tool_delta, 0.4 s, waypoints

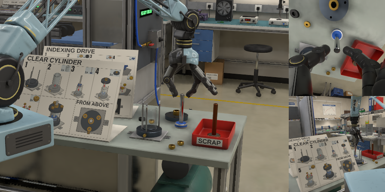R 157 458 1811, 0 100 -1, 100 0 -4, 30, tips 0 -28 175, 30 124 158, 0 25 178, -30 122 160. Camera 602, 1 26 97, 100 -2 0

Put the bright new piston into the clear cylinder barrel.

R500500511500500500500t500500500i500500500m500500500r500502497
